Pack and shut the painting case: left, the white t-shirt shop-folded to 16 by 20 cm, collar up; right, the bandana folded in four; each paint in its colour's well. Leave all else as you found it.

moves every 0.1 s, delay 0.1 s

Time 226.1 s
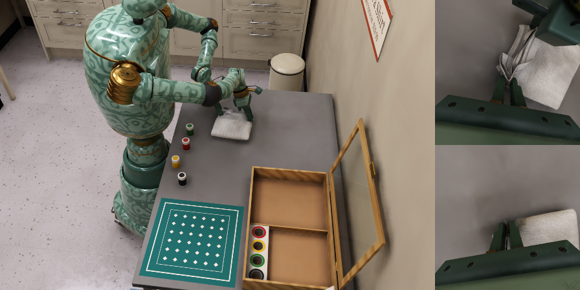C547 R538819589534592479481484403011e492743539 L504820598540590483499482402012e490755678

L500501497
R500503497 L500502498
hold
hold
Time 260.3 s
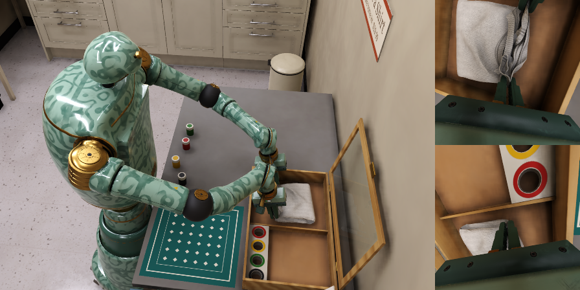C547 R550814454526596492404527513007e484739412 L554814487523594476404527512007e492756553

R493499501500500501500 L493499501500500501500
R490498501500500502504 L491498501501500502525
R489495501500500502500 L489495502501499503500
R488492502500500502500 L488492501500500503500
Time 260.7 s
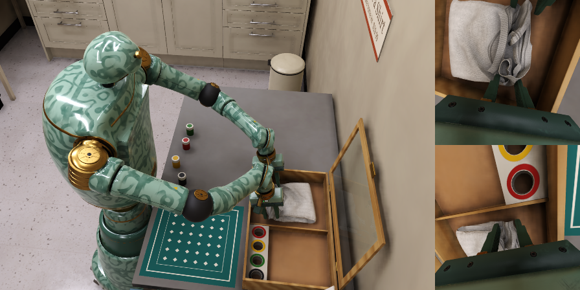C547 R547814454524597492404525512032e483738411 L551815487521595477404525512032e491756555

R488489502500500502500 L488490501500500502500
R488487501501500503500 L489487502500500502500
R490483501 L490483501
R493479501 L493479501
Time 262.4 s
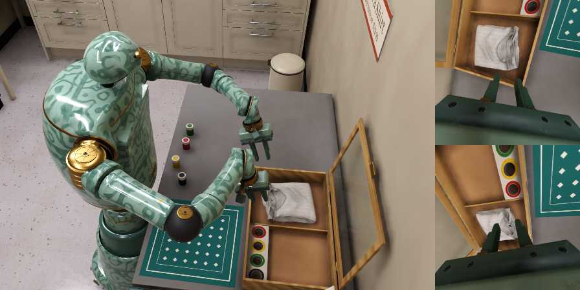C547 R535783451534594505406533512032e477722387 L540784494528592471406532512032e492747574

R502502501500500501500 L501502499500500500503
R505505502499500502504 L502505497501500501505
R508510503499500503500 L504510496502500502500
R510513504499501503504 L506513495502500503505
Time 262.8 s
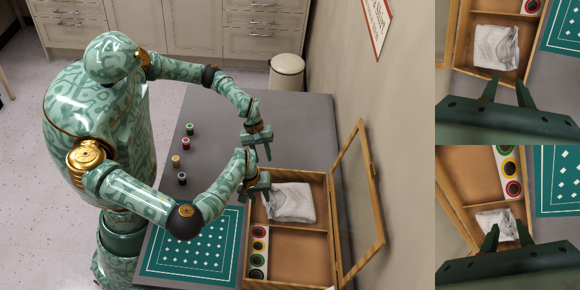C547 R537785451532595504406531512036e478723388 L541786493527592472406531512037e492747573

R512515505499501504500 L506516493502499504500
R513516505498500505503 L507518493502499504505
R513518505498500505500 L507519494503500504500
R512519505498501505503 L506520495503500504503
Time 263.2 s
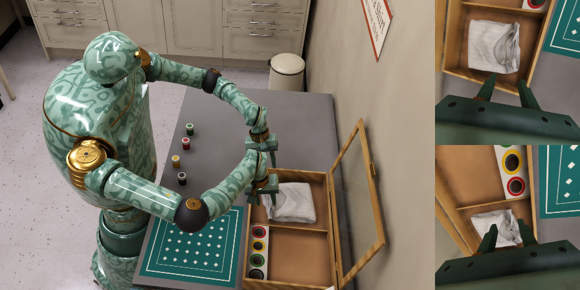C547 R542792453525597502404524512043e481726396 L544793490521594475404525512047e494749566

R512518504498501504500 L506519495503499504500
R511519503498500504500 L506519496503499503500
R512519503498500503500 L506519496502499503500
R511520503498500503500 L506520497502499503500
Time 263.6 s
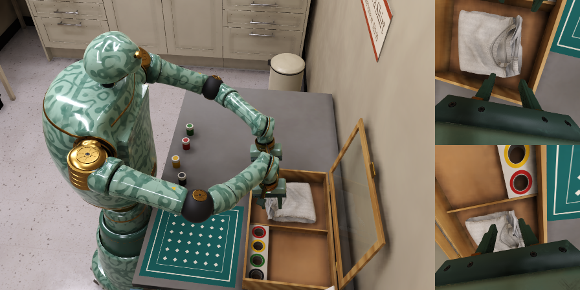C547 R547801455517598499402517512046e484731406 L547802488516597479403518513050e494750558

R509520502499501502500 L505521498502500502500
R506521501499501502500 L503521498502500502500
R504520501 L501519499
R502518501 L501516499
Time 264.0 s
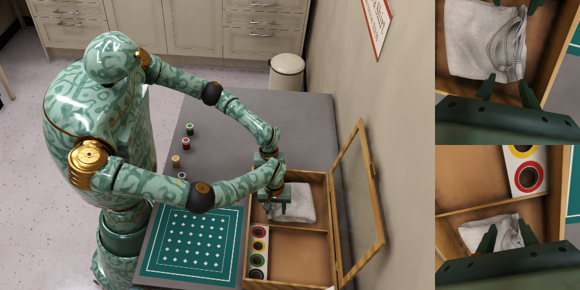C547 R551811456513599497402513513046e485737417 L549811487512598482402514513050e494752551

R500513500 L500512500
R500508500 L500508500
R500504500
hold
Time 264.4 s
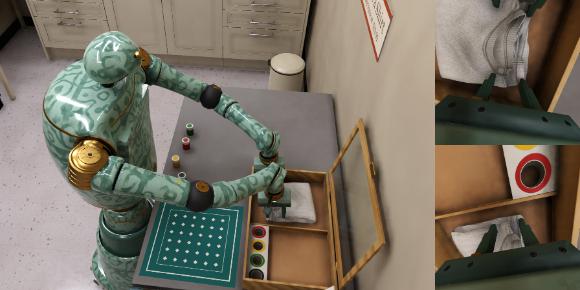C547 R551816456513599496402513513046e484740421 L550816487512598482402514513050e493754549

hold
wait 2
R500500500 L500500500
R500502500 L500502500
R500503500 L500503500
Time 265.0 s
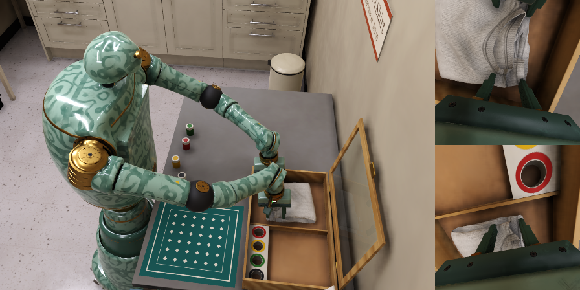C547 R551816456513599497402514513046e484740421 L550816487512598482402514512050e493754549

R500503500 L499503500
R500502500 L499502499
R500502500 L500502499
R500503500 L500502499
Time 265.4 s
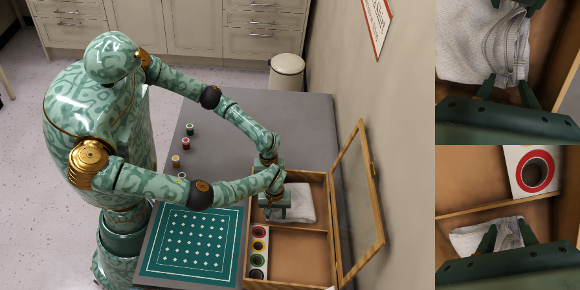C547 R551818456513599497402514513046e484741422 L550818487512598482402514512050e493755549

R500503500 L500502499
L500502500
L500502500
hold
R500503500 L500502499
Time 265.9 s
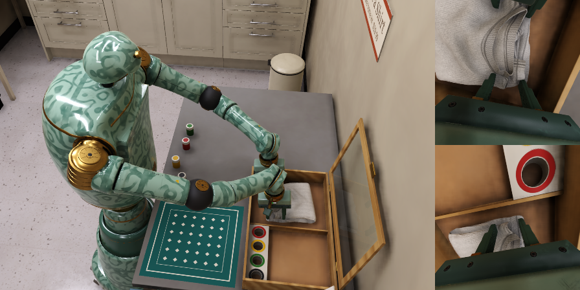C547 R551818456513599497402513513046e484741423 L550818487512598482402514512050e493755548

hold
hold
R500503500500500499494 L500503500500500500494
R501503499 L501503500
R503503499500500500494 L502502499500500500493
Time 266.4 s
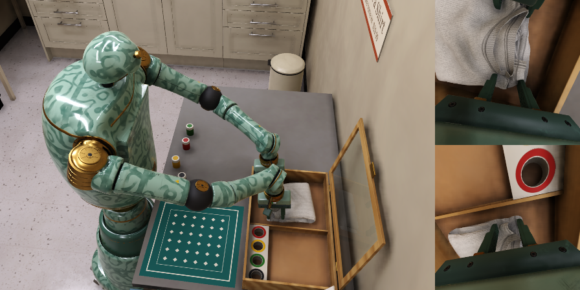C547 R551818456514599497402514513040e484741423 L550819487512598482402514512044e493755548

R504503499 L504502499
R503502499499500500495 L504502500500500500494
R503502499 L504502500
R504502499500500499492 L503502500501500500493
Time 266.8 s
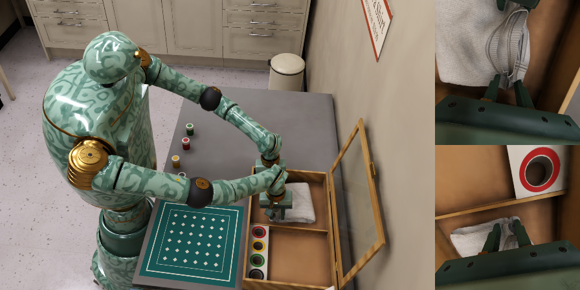C547 R553818456513599496402513513029e484742425 L551819487512598482402514513031e493754546

R504502499 L504502500
R504502499500500500495 L504503500500500500494
R504502500 L504503500
R504503500500500500493 L503502501500500500492
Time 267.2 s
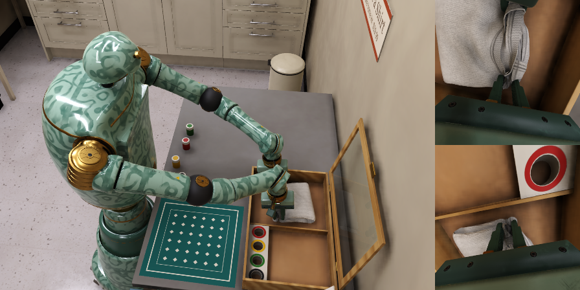C547 R554818455513599497402514512018e484742428 L553819486512598482402515513019e493754544

R504503499 L504503500
R503502499500500500495 L504503500501500501494
R503503499 L504503501
R503503499499500500495 L503503501500500500495
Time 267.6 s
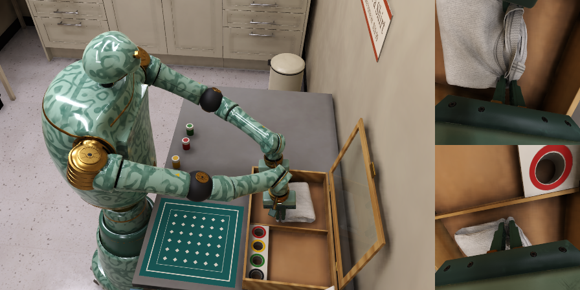C547 R556818455514599497402514512009e484741431 L554818486512598482402514513010e494753543

R502503499499500500495 L502503501500500500495
R500504500
R499504500 L501503501
hold
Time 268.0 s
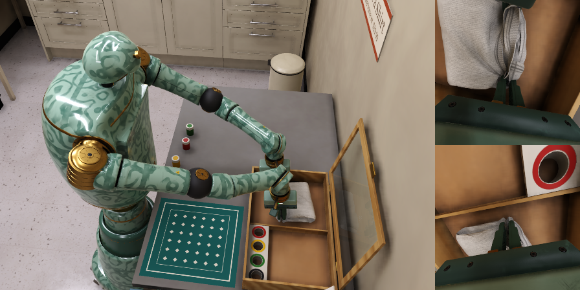C547 R556818455514599496402514512007e484741434 L555818486512598482402514513008e494752542

hold
R499503500
hold
hold
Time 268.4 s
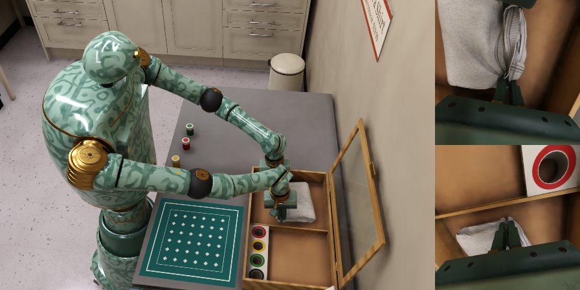C547 R556818455514599496402514512007e484741433 L555818486512598482402514513008e494752542

R500500500500500500500 L501500501500499499500
R500497500500500499500 L502496501
R500492499499501497500 L503491501500500498500
R501486499499501495500 L504486500500500496500
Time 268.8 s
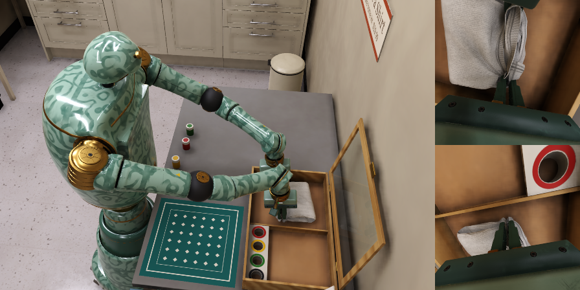C547 R557817455515599496402516512007e484741431 L556817486513597482402516512008e494752543

R501484499499500495500 L503483500500500496500
R500484499499500495500 L503483500499500496500
R501483500499500495500 L504483499499500496500
R502483500499500495500 L504483500499500496500
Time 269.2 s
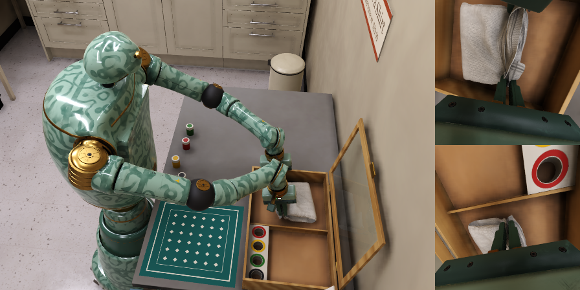C547 R557810455524597494404524512006e485738421 L557810486519596481403522512008e495751547

R502484499499500495500 L503483499499500496500
R502485500499500495500 L503484499499500496500
R501488500499500496500 L502487500500500496500
R500491500499500497500 L501492500
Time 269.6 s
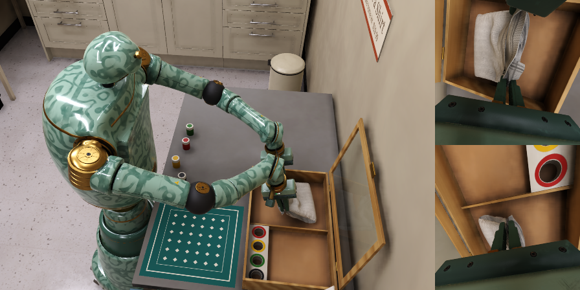C547 R559803455531595493406531512006e485735416 L559803486525595480405528512008e495750550

R500495499 L501496500500500499500
hold
hold
hold
hold
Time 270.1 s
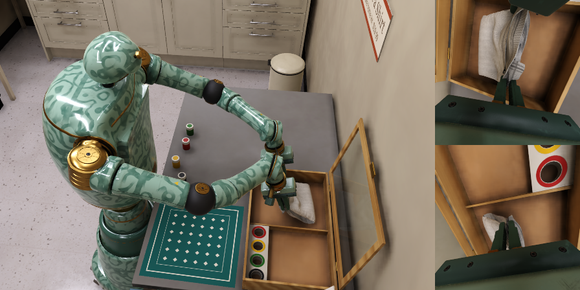C547 R559802455532594492406533512006e485733414 L559802486526594480405529511008e496749550

hold
R502495500500500498500 L503495500499500498500
R505490500499500497500 L507490499499501497500
R507483499499500495500 L511485499498501495500
R509478499499500494500 L514480498498501493500
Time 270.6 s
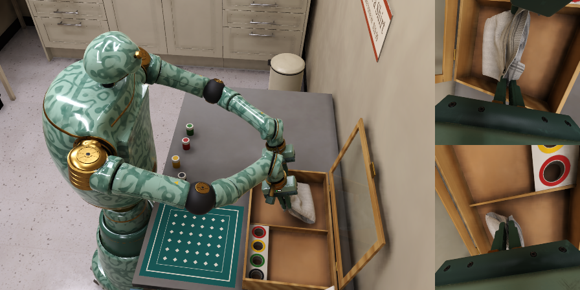C547 R560799455535593492407536512006e485733414 L561799485529593479406532512008e496748551

R509472498498500492500e503483494 L515473499497501490500
R508467498498501491500 L513468499497501489500
R504464499498501492500 L508466500497501490500
R500463500499500492500 L503464500497501490500
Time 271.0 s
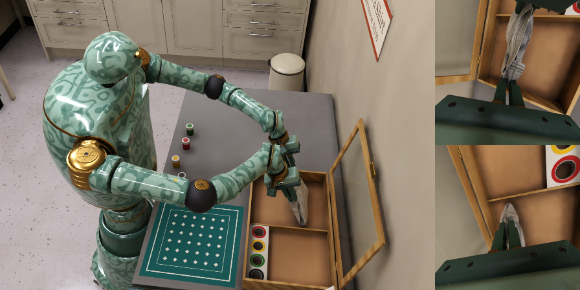C547 R564786454546588489413547511006e486726411 L567787485541587474412545512008e497746553

R497463500499500492500 L498463501497501491500
R494463501499500493500 L495462500497501493500
R492466501499500494500 L492464501497501494500
R488469501499500494500 L489467502497501494500
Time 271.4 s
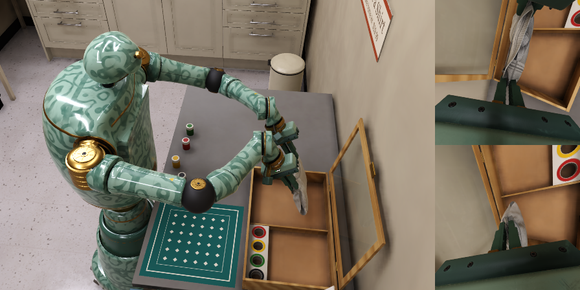C547 R562770454556582488418557511006e485718405 L566771485551580470418556511007e498742559

R481472502498501496500 L481471502498501495500
R473475503498501497500 L473473502498501496500
R468481504499501497500 L469479504498501497500
R465486504499501498500 L466485505499501498500
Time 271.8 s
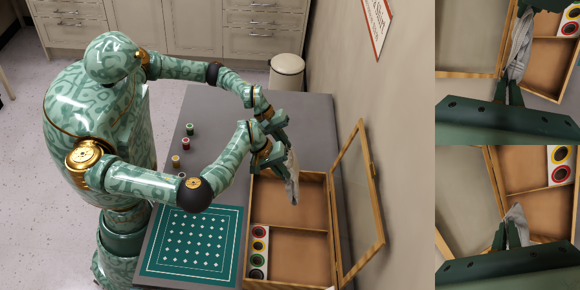C547 R553758455561578486422562510006e484711400 L557759486556575466422562509007e497740566

R465492505499500499500e495483492 L465491504499501499500
R466495504e496485495 L465495504500501499500
R468498504499500500500 L468498503
R473499503 L473499503500500500500
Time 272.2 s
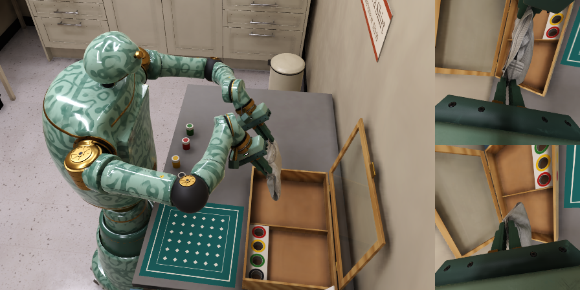C547 R539755457563576486424564509006e481704396 L542755488558574465424564510007e495740573

R480500502500501500500 L480500502
R486500501 L486500502
R492500501 L492500501
hold
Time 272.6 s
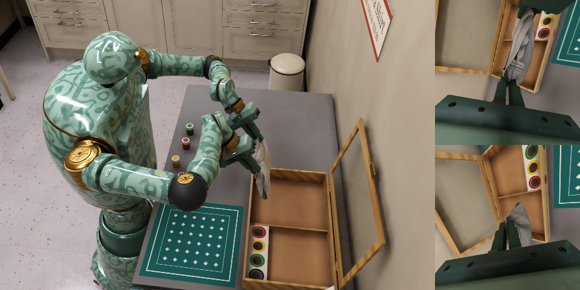C547 R531755458563576485424565510006e481702396 L535755489558574464424564509007e494739576

hold
hold
hold
hold
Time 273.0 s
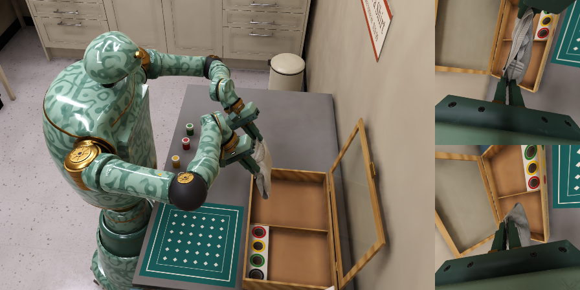C547 R531755458563576485424564510006e481701396 L535755489558574465424564510007e494739576

B500503500
B500510500
B500518500
B500526500
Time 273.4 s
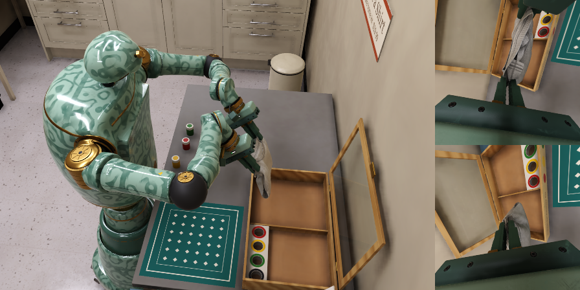C547 R531755460563576485424564510006e481701397 L535755491557574465424564510007e494739578

B501534500
B501541500
L500500501 B500546500
B500551500
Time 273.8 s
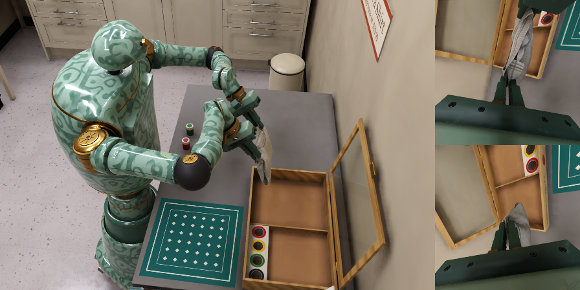C547 R533755476563576485424564510006e483702411 L537755507557574465424564510007e496739592

B501554500
L500499500500500499500 B501557500
B500558500
B500558500
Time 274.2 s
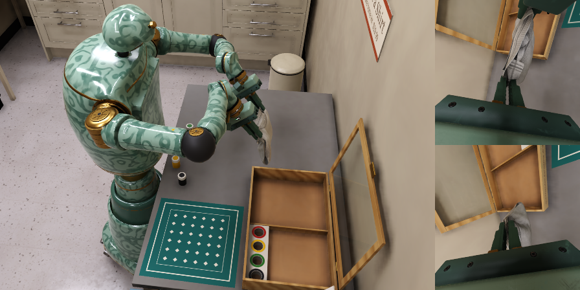C547 R536755500563576485424564510006e486701435 L540755531558574465424564510007e500739615

B501556500
B501554500
L500500499 B500551500
B500547500
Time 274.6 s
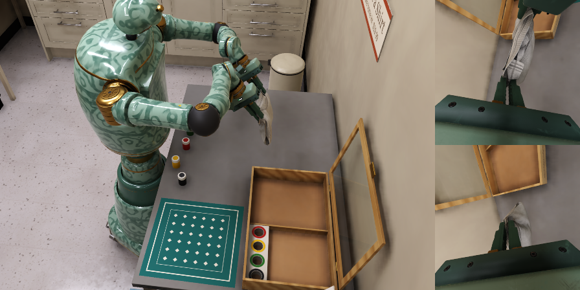C547 R540755525563576485424564510006e489701459 L544755555558573465424564510007e503739640

B501541500
B501534500
B500527500
B500519500
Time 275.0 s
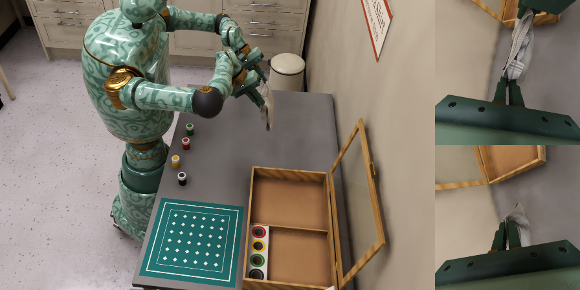C547 R542755542563576485424564510006e492701477 L546755572558573464424564509007e505740658

B500511500
hold
hold
hold
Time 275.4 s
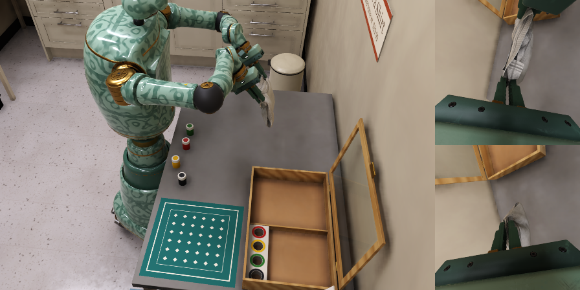C547 R542755546563576485424564510006e492701483 L546755576558573465424564510007e506740663

hold
hold
hold
hold
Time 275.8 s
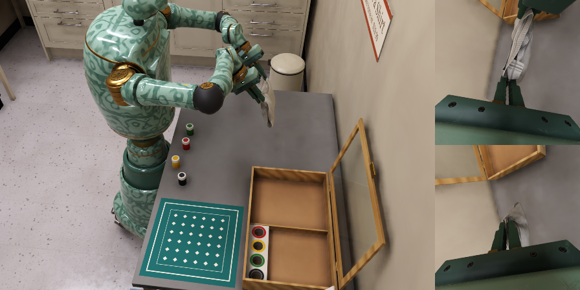C547 R542755545563576485424564510006e492701483 L546755576558573465424564510007e506740663

hold
hold
hold
hold
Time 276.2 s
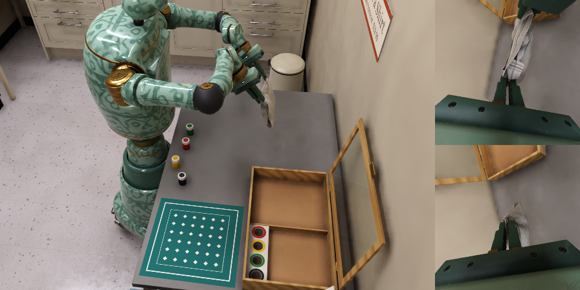C547 R542755545563576485424564510006e492701483 L546755576558573465424564510007e506739663

hold
hold
hold
hold
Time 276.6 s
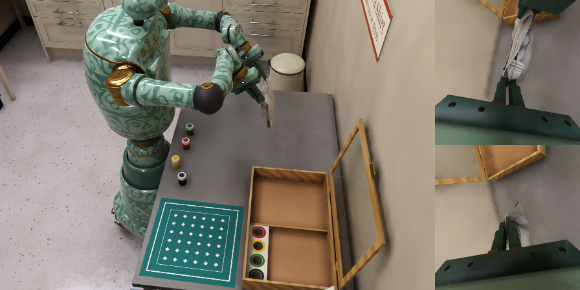C547 R542755545563576485424564510006e492701483 L546755576558573465424564510007e506740663

hold
hold
hold
hold
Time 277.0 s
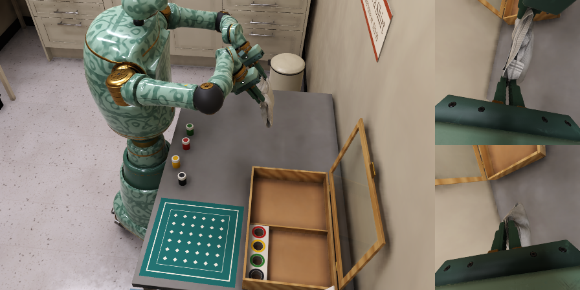C547 R542755545563576485424564510006e492701483 L546755576558573465424564510007e506740663

hold
R499500500499499500500 L498500500499499500500
R499500499499498501500 L497501500499498501500
R499501499499497501500 L495501499499497501500
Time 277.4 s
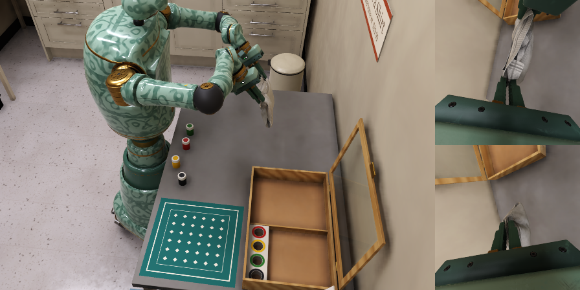C547 R542755545563576485424564509006e492701483 L546755576558573465424564508007e506740663

R500502498498496501500 L494501499498496501500
R499502498497495502500 L493502499497495502500
R499502499497494502500 L492503499497494503500
R499503499497493503500 L490503498497493503500
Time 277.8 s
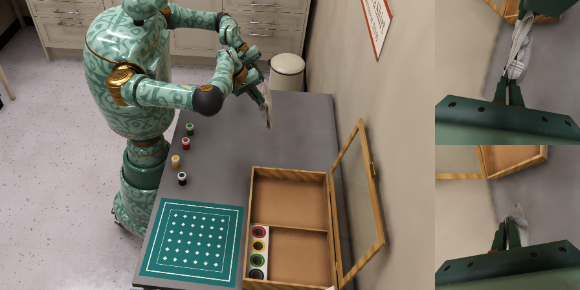C547 R542756544561578486422562501006e492702481 L543756576558574466422562501007e506740663

R499504498496492503500 L489503498497492503500
R498504497496492503500 L488504497496492504500
R498505498495491504500 L486506497495491505500
R498506499494489505500 L485506497495489505500
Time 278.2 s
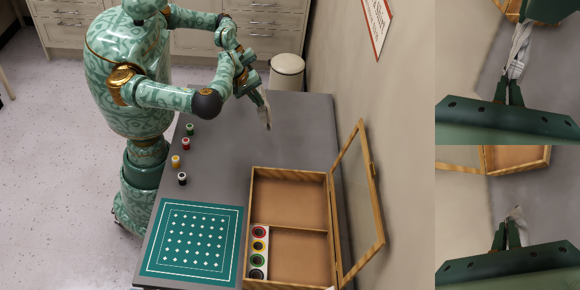C547 R542758544559580489419558489006e491704479 L539758575558575469419557488007e507741661

R499506499494488505500 L485506496495488505500
R498507499494488505500 L484507495495488505500
R498507500494488505500 L483507495495488506500
R498507500494488505500 L483507495494488506500
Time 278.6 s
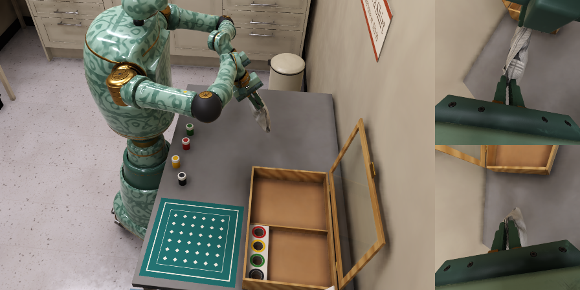C547 R541761543554583491419550469006e491706478 L532761573557578473418549470007e508741657

R497507501494488505500 L483507494494488506500
R497507501494488505500 L483508494494488506500
R497507501494488505500 L483508493494488505500
R496508501494488505500 L483508493494488505500
